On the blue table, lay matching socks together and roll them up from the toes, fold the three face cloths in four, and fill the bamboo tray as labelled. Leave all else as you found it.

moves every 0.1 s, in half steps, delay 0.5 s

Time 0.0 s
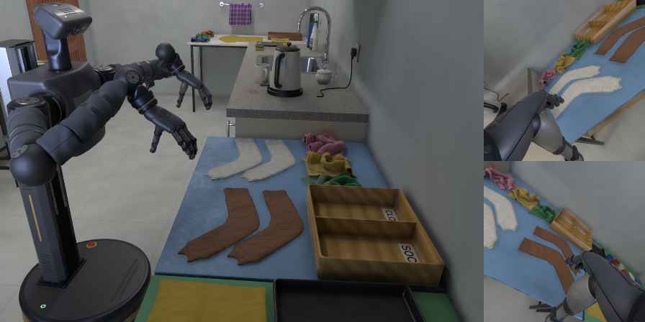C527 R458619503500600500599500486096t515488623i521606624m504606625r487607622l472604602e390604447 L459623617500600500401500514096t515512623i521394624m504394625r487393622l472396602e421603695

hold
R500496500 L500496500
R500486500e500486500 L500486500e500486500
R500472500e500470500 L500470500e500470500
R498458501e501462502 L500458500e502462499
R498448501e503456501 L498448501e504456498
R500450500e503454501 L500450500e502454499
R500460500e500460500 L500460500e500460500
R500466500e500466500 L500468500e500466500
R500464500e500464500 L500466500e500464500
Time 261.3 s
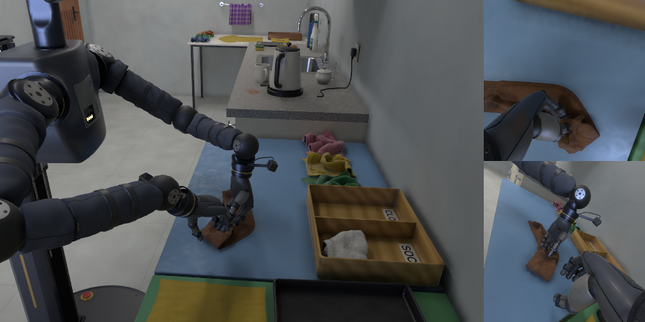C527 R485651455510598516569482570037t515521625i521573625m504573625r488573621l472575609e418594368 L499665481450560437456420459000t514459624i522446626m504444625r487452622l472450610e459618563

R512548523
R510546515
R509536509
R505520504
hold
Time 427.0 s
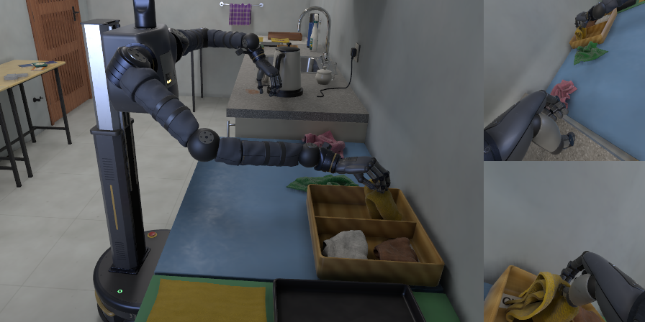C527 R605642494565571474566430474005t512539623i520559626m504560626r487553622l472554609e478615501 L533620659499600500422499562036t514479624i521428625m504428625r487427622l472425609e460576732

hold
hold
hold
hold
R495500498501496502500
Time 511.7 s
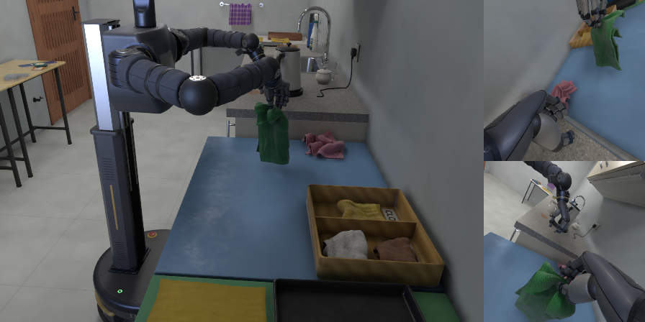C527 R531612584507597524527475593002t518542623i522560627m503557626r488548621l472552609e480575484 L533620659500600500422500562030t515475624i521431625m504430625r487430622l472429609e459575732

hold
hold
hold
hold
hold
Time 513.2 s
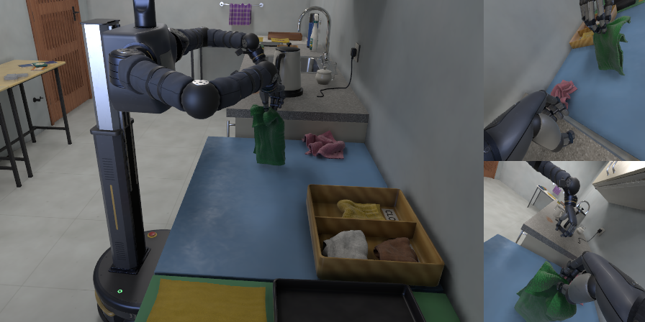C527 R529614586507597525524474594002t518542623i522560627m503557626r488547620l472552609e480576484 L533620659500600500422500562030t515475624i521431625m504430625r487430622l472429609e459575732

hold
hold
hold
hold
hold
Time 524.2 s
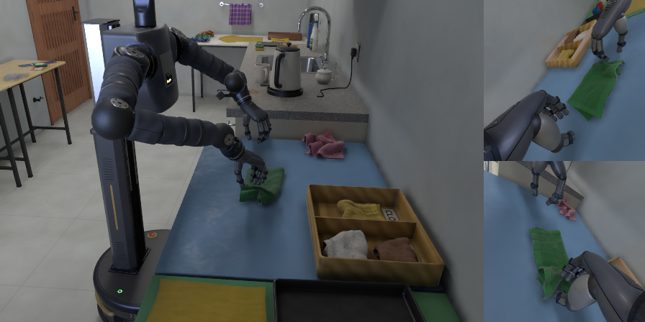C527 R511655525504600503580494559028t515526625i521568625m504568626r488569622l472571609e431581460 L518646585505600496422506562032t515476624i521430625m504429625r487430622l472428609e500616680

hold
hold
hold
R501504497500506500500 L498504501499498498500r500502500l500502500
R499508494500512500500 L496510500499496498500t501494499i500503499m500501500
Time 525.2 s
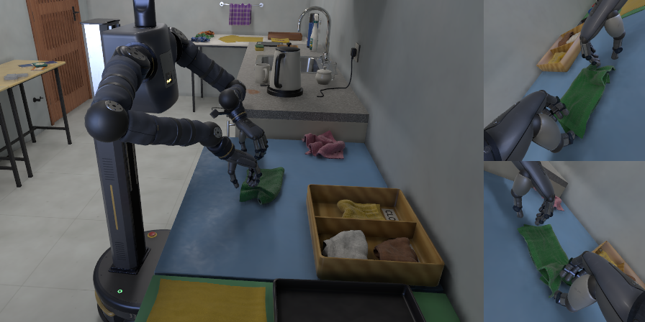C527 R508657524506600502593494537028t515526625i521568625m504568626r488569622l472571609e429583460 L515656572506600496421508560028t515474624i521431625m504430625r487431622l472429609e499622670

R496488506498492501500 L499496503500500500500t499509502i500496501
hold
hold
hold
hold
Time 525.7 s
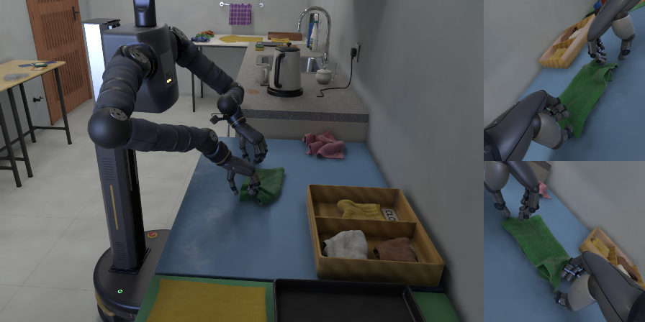C527 R507664523506600502598494521028t515526625i521568625m504568626r488569622l472571609e430587461 L516659572507600496418509557025t515472624i521432625m504432625r487431622l472429609e497624669

L501500502500500500500e504494500
Le512486501
Le514480502
hold
hold
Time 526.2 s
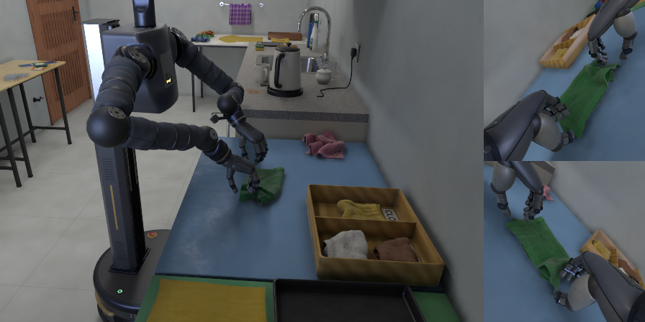C527 R507660524507600501597493525028t515526625i521568625m504568626r488569622l472571609e429586461 L516659573508600496418509556027t515474624i521432626m504432625r487431622l472429609e497624669

hold
hold
hold
R500502500
R500504500 L500502500
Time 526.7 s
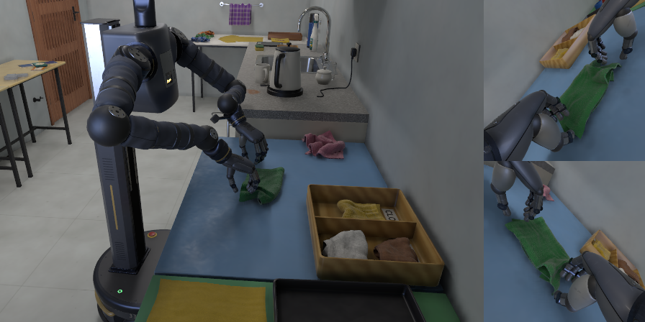C527 R507660524507600501597493525028t515526625i521568625m504568626r488569622l472571609e429586461 L516658573508600496418509556027t515474624i521432626m504432625r487431622l472429609e499621669

R500504500 L500504500
R500506500 L500506500
R500506500 L500506500
R498504501 L500506500
R499504503
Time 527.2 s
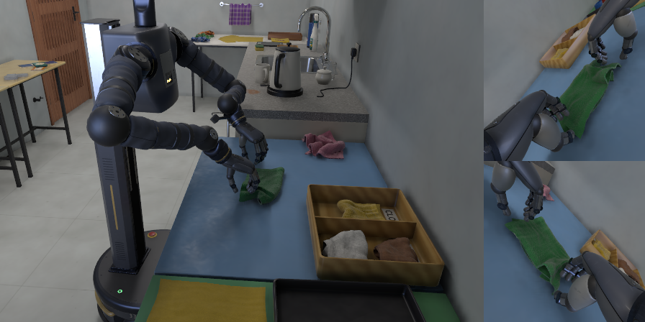C527 R507661524507600501597493525028t515526625i521568625m504568626r488569622l472571609e429586461 L516659573508600496418509556027t515474624i521432626m504432625r487431622l472429609e499621669

L498502501
hold
hold
hold
Le516480501
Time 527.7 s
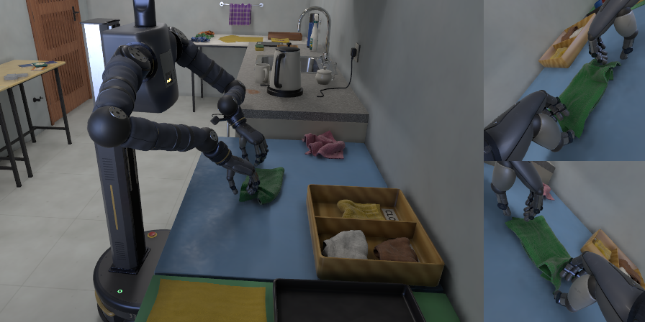C527 R507662524507600501597493525028t515526625i521568625m504568626r488569622l472571609e430586461 L516660573508600496418509556027t515474624i521432626m504432625r487431622l472429609e499622670

Le535454498
L502500499e543440496
Le543436492
Le539434489
Le536432486
Le533430481
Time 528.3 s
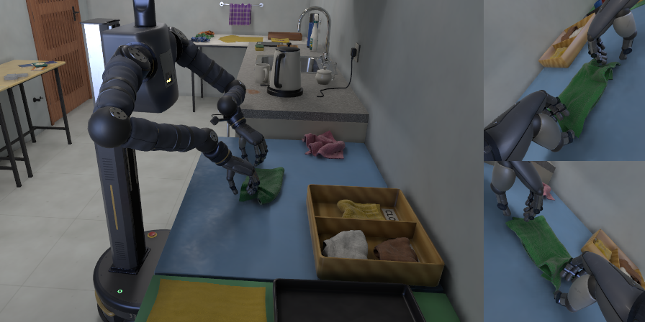C527 R507662524507600501597493525028t515526625i521568625m504568626r488569622l472571609e430586461 L516660573508600496418509556027t515474624i521432626m504432625r487431622l472429609e503617670

Le529432478
Le519454484
hold
hold
R500502500500502500500 L496504500
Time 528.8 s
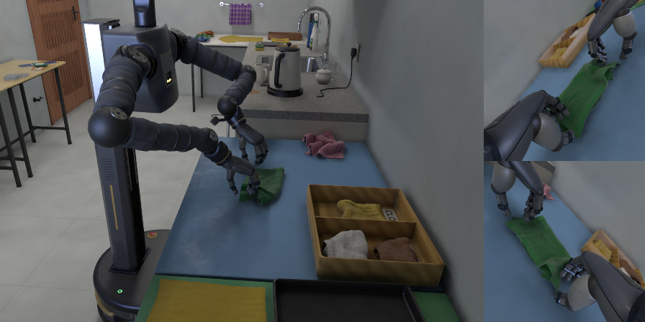C527 R507662524507600501597493525028t515526625i521568625m504568626r488569622l472571609e430586461 L516660573508600496418509556027t515474624i521432626m504432625r487431622l472429609e513599666

R500506500 L491510500501498502500
R500512500502502499500 L489516501
R500516500502502499500 L491520500499498503500
R500518500500502500500 L493522499
R500518500 L497522499
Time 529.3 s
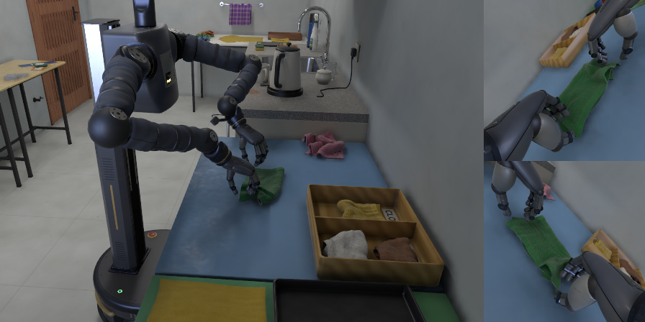C527 R507662524507600501597493525028t515526625i521568625m504568626r488569622l472571609e430587461 L516660573508600496418509556027t515474624i521432626m504432625r487431622l472429609e515594664

R500514500 L500520500
R500512500 L501514502
L500508500
L500502500501500502500e503494496
hold
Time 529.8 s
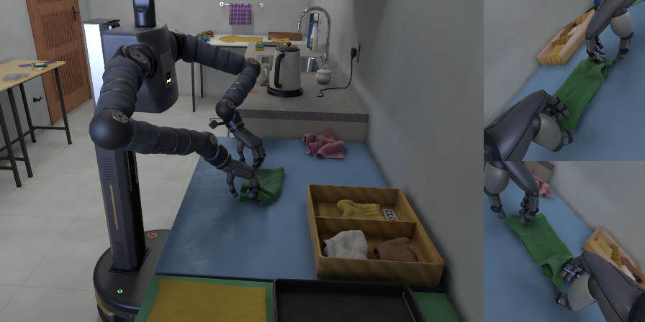C527 R507666524507600502597493523028t515526625i521568625m504568626r488569622l472571609e431589462 L514666573506600496417507555027t515474624i521432626m504432625r487431622l472429609e514598663

Lm500499500
L500502500
R500502500i501500501
L500502500
R500504500i501500500 L500504500m501499501
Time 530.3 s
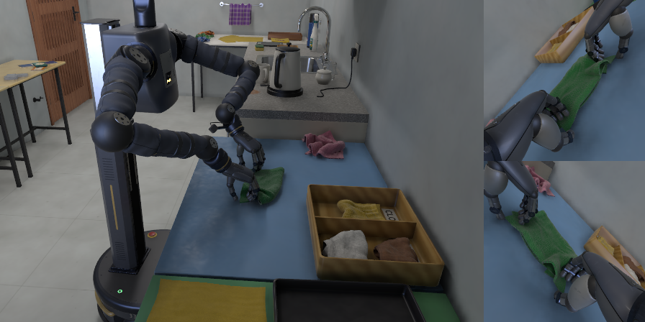C527 R507668524507600502597493523028t515526625i521568625m504568626r488569622l472571609e431589462 L514668573506600496417507555027t515474624i521432626m504432625r487431622l472429609e514598663

hold
hold
R500504500
L500504500
R500504500i499500500
hold
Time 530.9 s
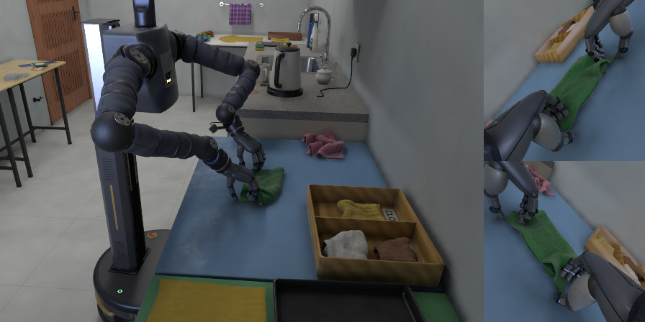C527 R508668524507600502597493523028t515525625i522568625m504568626r488569622l472571609e431590462 L514668572506600496417507555028t515475624i521432626m505432625r487431622l472429609e514598663

Lm499499500
Li500500499
hold
Rm500501499 Lm500499501
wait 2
R500504500 Li500500501
Rt500500499 L501504502
Rt500506499i500496500m500496500r500495500l500495500 Lt500495500i500503501m500505500r500506500l500505500
Rt500505500m500496501 Li500504500
Ri500495500r500495500l500495500 Lt500495500i500505500m500505500r500506500l500505500
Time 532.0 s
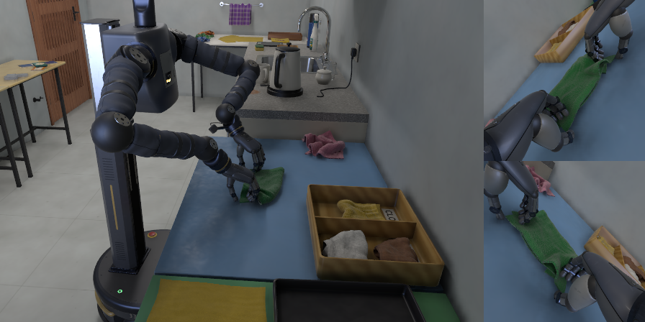C527 R508668524507600502597492523028t515525625i521568625m504569625r488569622l472571609e431590462 L514668572506600496417507555028t515475624i521432625m504432625r487431622l472429609e514599663

Rt500503500i500495500m500496500r500495500l500494500 Lt500496500i500506500m500505500r500506500l500506500
R497506499t500504500i500495500m500495500r500495500l500494500 Lt500496500i500505500m500505500r500506500l500506500
Rt500504500i500494500m500495500r500495500l500494500 Lt500496500i500506500m500505500r500506500l500506500
Rt500504500i500494500m500495500r500495500l500494500 Lt500496500i500506500m500505500r500506499l500506500
Rt500504500i500494500m500495500r500495500l500494500 Lt500496500i500506500m500505500r500506499l500506500
Rt500504500i500493499m500495500r500495500l501494500 Lt500496500i500507499m500505500r500506500l501506500
Rt500504500i500492499m500495500r500494500l501494500 L498506501t500495500i500507499m500505500r500505500l501506500
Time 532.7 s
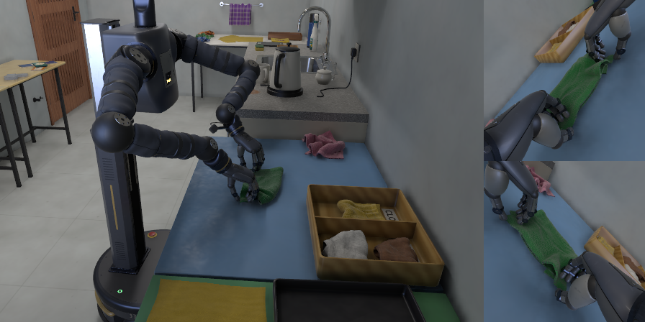C527 R508668524508600502597492523016t515532624i521563626m504563625r488561622l472563609e431590462 L514668572506600496417507555015t515468624i521438626m504439625r487440622l472438609e514598663

R497506499t500505500i500492499m500494500r500494500l500494500 Lt500495500i500507499m500505500r500505500l501506500
Rt500505500i500498500m500494500r500494500 Lt500494500i500506499m500505500r500504500
Rt500507499i500500499m500494499 Lt500492500i500506499m500506500
Rt500508499m500494499 L499506503t500493498i499504499m500502499
R499506498t500507499i500497499m500498499 L499506503t501484494i499508497m501505497
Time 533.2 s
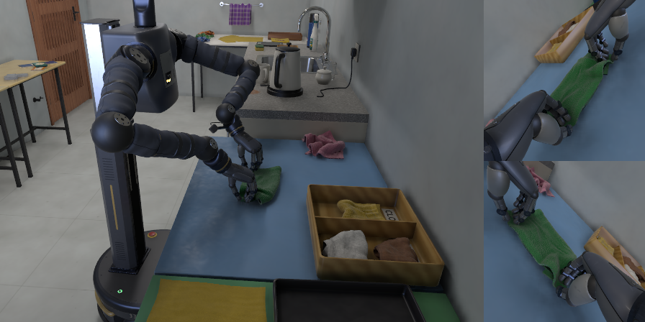C527 R508668524508600502597492523004t515537625i521556626m504555626r488553622l472554610e431590462 L514668572506600496417507555002t515463625i521446626m504446625r487449622l472447610e514598663

Rt501511496i500492498m501496498 L499506503t502475490i498513495m501508496
Rt502519492i499488496m501494496 Lt502473489i498515494m501509496
Rt503525489i499485495m501492496
hold
R499504498 L501504502
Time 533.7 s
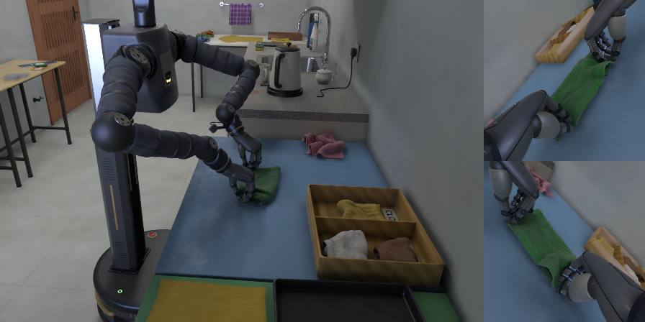C527 R508668524508600502597492523000t515539626i521556626m503551627r488548622l472549610e431590462 L514668572506600496417507555000t515462626i521449626m504448626r487453622l473451610e514598663

Ri498488495 Li503513495
hold
hold
R499500498 L501500502
R498494501 L502494504
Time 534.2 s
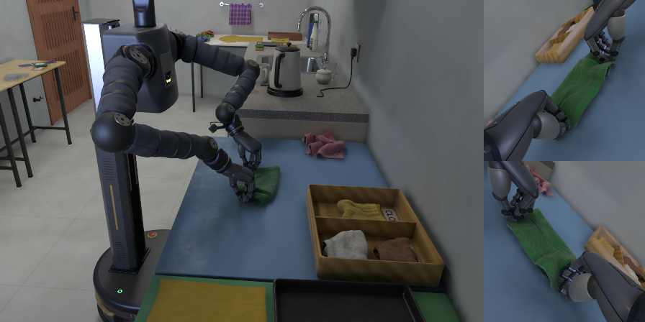C527 R508668524507600502597492523000t515540625i522552626m504551626r488547622l472549610e431590462 L514668572506600496417507555000t513458625i517450625m504448626r487453622l473451610e514598663

R498486501499500503500 L502486504
R499478503499498503500 L500480504501502502500
R498474505 L500476504
R498476505498498501500 L502476504
R499480503 L500482504
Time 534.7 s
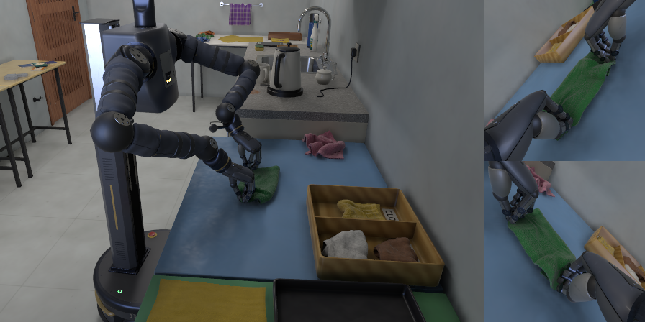C527 R507668524507600502597493523000t515540625i521553626m504550626r488547622l472549610e431590462 L514667573506600496417507555000t514457624i523452625m504448627r487453622l473451610e514598663

R500486500 L502488504503502501500
R500494500501500502500 L501494502
R500498500 L500498500500500500500t502503501i498497501m500500499r500496500l500497500
Ll500496500
Li498498500
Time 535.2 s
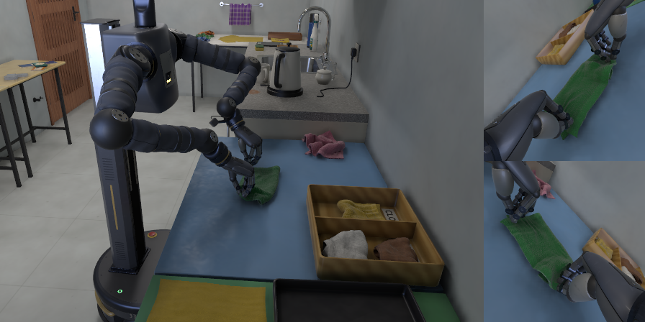C527 R507662525505600501597494524000t515540625i521553626m504550626r488547622l472549610e430587461 L514662574505600496417506556000t513454624i523452625m504449626r487453622l473451610e515595665

Lt502497499i498503499m500502499
Li499503499
hold
Lt502498500i500503499
Lt501499499i500501499
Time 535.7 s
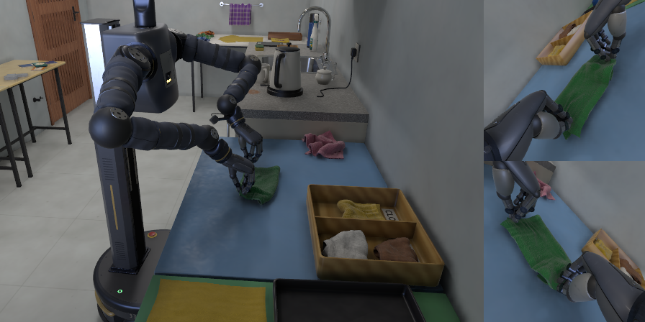C527 R507661525505600501597495524000t515540625i521553626m504550626r488547622l472549610e430587461 L514661574504600497418505557000t514456624i522449626m504449625r487449622l473448610e515594665

L496500500t501502500i500498500m500498500r500497500l499497500
L490500498499500498500t501510500i501490501m500491500r500491500l500495500
L487502496496498497500t501516500i501487500m500486500r500484501l500488500
L485502497495498496500t502515500i501483501m500486500r501488500l500488500e498508492
L486502498497498495500i500490499r500491500l500493500
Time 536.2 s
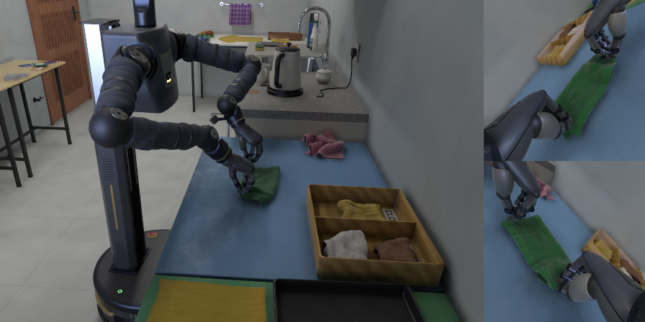C527 R507661525505600501597495524000t515540625i521553626m504550626r488547622l472549610e430587461 L514661574504600497418505557000t513457624i521450626m504449625r487449622l473447610e515594665

L488504499497498495500i499492499r500497499l500493500
L493508499495500496500t501500500i499497499
L496510500
L498512501499500498500t500499500
L500514500
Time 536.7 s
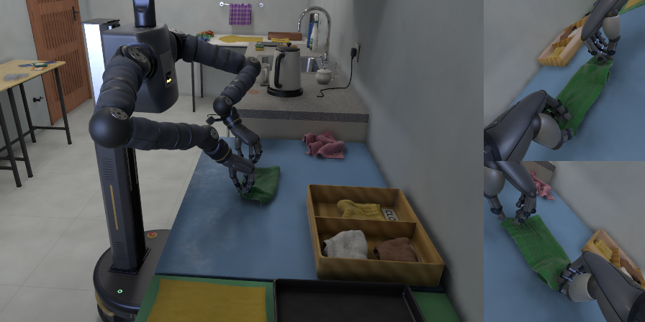C527 R507661525505600501597495524000t515540625i521553626m504550626r488547622l472549610e430587461 L511661573508600495417510555025t515474624i522435626m504433625r488433622l472434610e514596664

L500514500
L500514500
L500512500
L500512500
L500510500
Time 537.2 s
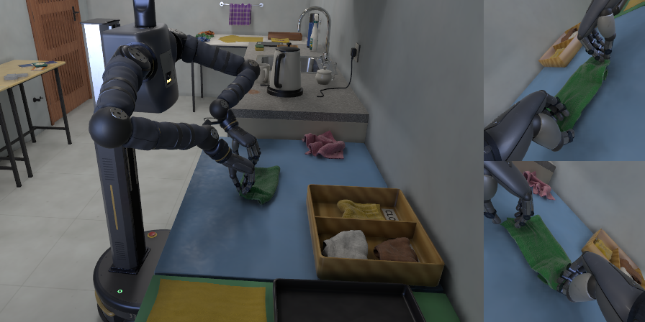C527 R507661525505600501597495524000t515540625i521553626m504550626r488547622l472549610e430587461 L510664573510599493417512555026t515474624i521432625m504433625r487432621l473430610e513599664

L500508500
hold
hold
hold
L500502500i500501500
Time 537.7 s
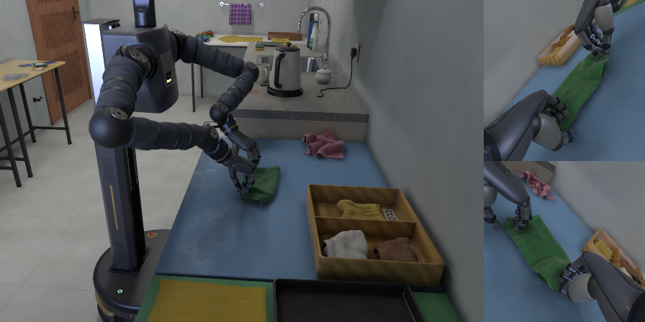C527 R507661525505600501597495524000t515540625i521553626m504550626r488547622l472549610e430587461 L510667573510599493417512555026t515474624i521432625m504433625r487432621l473430610e513601664

hold
L498502501
L498502501
L500504500
hold
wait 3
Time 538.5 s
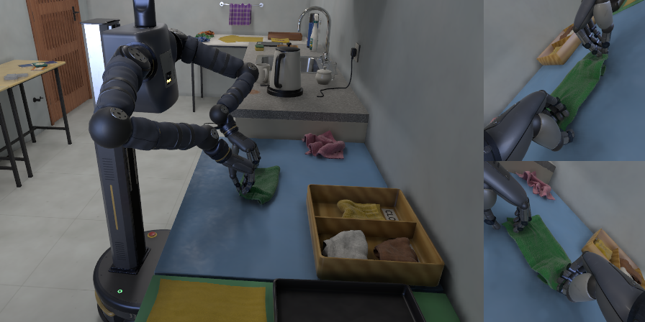C527 R507661525505600501597495524000t515540625i521553626m504550626r488547622l472549610e430587461 L510668573510599493417512555026t515474624i521433625m504433625r487432621l473430610e512602664

hold
Lt500499500r500505500l500506500
L500502500499500498500t501493498i500504499m500501499r500506500
L498502501498500496500t501487497i500507498m500503499r500505500
L498502501497500495500t502481495i499510498m500505499
L499500503495500496500t499504502i500499501m500499501r500502500l500503500
L499500503495500496500t499505503i500500502m500502502r500504500l500504500
L498502501497500495500t499505503i500501501m500503501r500505500l500506500
L500504500497500495500t500498500i500504500r500505500l500506500
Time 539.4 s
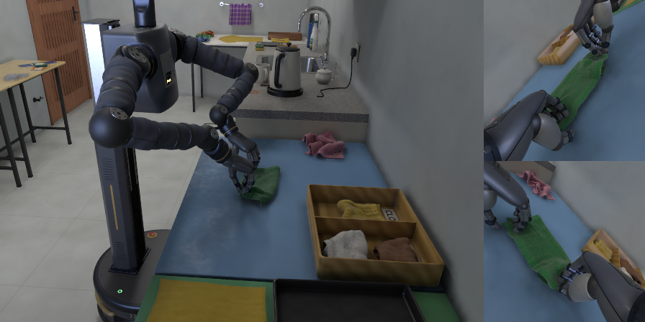C527 R507661525505600501597495524000t515540625i521553626m504550626r488547622l472549610e430587461 L510668573512599492417514555017t516467623i521436625m504434624r487438622l472436610e512602664

L500504500t500495500i500506500m500506500r500505500l500506500
Lm500505500r500505500l500506499
Lt500497500i500506500m500505500r500505500l500506499
Lt500496500i500507499m500506499r500505500l500506500
L498504501500500500500t500495500i500507499m500506499r500506500
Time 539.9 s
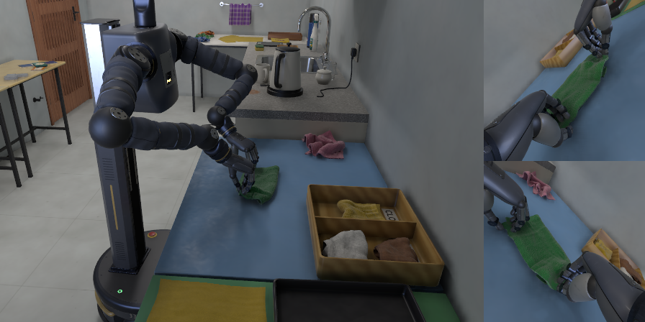C527 R507661525505600501597495524000t515540625i521553626m504550626r488547622l472549610e430587461 L510668573517598489418520554011t515465624i521440625m504438625r487443622l472442610e511604665

Li500507499m500506500
Lt499493499i500507498m500506499
Lt500492497i500506498m500503498
Lt501482494i499510496m501505497
L501504502t502474490i498513495m501507497
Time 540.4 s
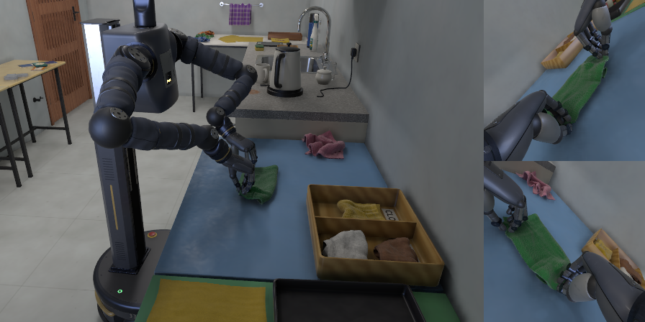C527 R507661525505600501597495524000t515540625i521553626m504550626r488547622l472549610e430587461 L510668573517598488419521554002t516462625i521446626m504444626r487450622l472451610e511604665

Lt502473489i498514494m501508497
hold
hold
R501498502 L501496502501500502500
R501496502 L502488504503500505500
R501492502 L502478504505500506500
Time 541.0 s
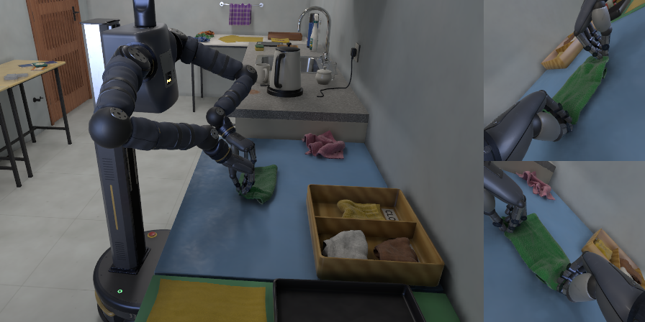C527 R507661525505600501597495524000t515540625i521553626m504550626r488547622l472549610e430587461 L510668573517598488419521554000t515461625i520447626m504445626r487453622l472451610e511604665

R499488503499498498500 L502468504505502506500
R497486504 L503464505505502506500
R496484506500498500500 L504464507504502507500e513462507
R496480506499496503500 L503466510504504507500e511462508
R496478506499494503500 L503466510505504506500
R496474509 L504466512505502506500
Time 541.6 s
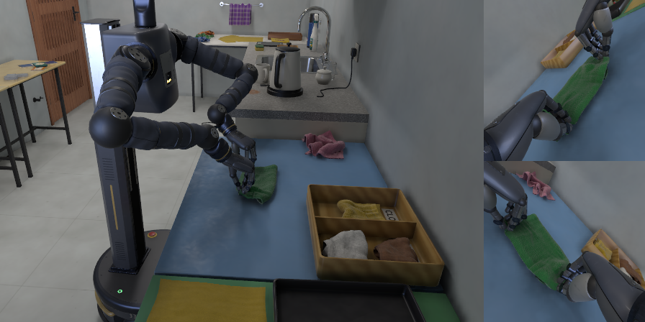C527 R507660525505600501597495524000t515540625i521553626m504550626r488547622l472549610e430586461 L510665574514599491418517555000t515461625i520447626m504446626r487453622l472451610e512601666

R495472512501496502500 L502468513505502506500
R496474509 L501474511503502505500
R496482506498498501500 L502482508502502504500
R497490504 L503490505
hold
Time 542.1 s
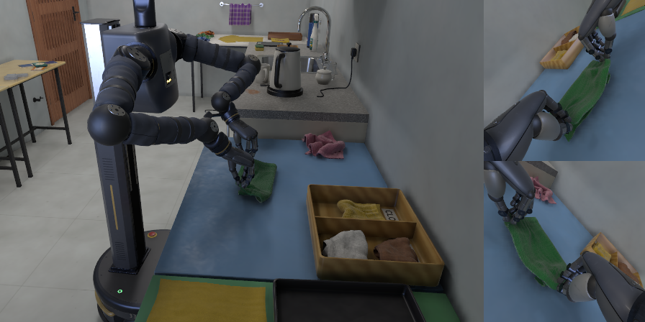C527 R506654527504600501596496528000t515540625i521553626m504550626r488547622l472549610e430584461 L511655576508600495419509558000t515461625i520447626m504446626r487453622l472451610e515592668

hold
hold
hold
R501490502501498502500 L499488503501500502500
R501476506 L501476506502502504500
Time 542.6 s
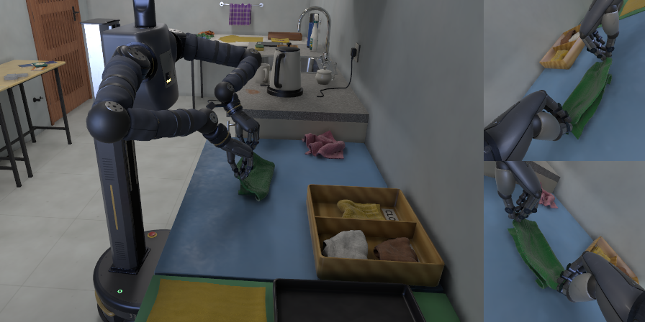C527 R505649529503600500595497530000t515540625i521553626m504550626r488547622l472549610e430583460 L511650579504600497419505559000t515461625i520447626m504446626r487453622l472451610e515588670

R498462510499498503500 L503462510
R497454511499496503500 L504452512504502503500e505460513
R499450512499496503500 L503446514505502504500e504452512
R499448512500496504500 L503446514505504504500e501454515
R499448512500496504500 L504448512503504505500e499456516
R498448510499496503500 L504448512
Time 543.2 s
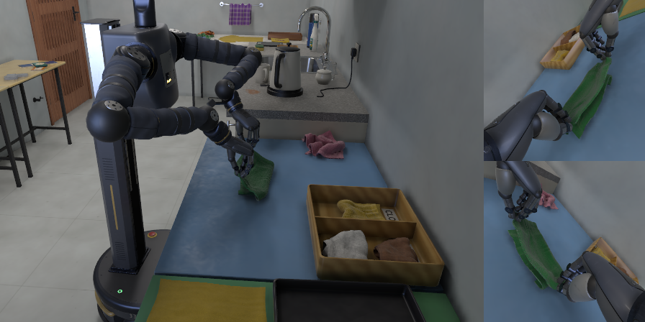C527 R505645530502600501595498531000t515540625i521553626m504550626r488547622l472549610e430582460 L511645580503600498420504560000t515461625i520447626m504446626r487453622l472451610e516585672

R498448510499496503500 L502446513501502502500
R499448512 L500446513
R499448512 L500446513
R498446510499500498500 L499446512
R498446510e514482502 L499448512
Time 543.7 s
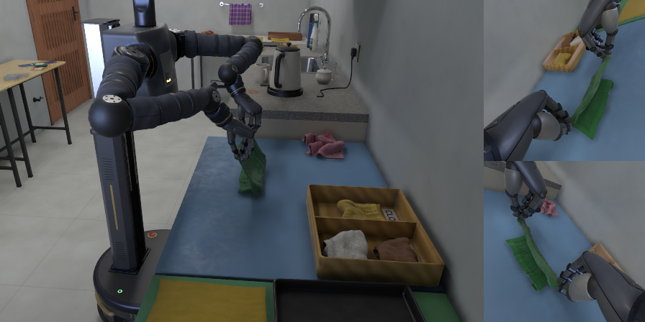C527 R505632532499600500594501534000t515540625i521553626m504550626r488547622l472549610e432579460 L512632583499600500421499562000t515461625i520447626m504446626r487453622l472451610e516573676

R498446510502498499500 L499448512
R499446512 L497446511499500498500
R498450510 L497448511
R498458510 L498458510e491472509
R499470507 L499470507e493476508
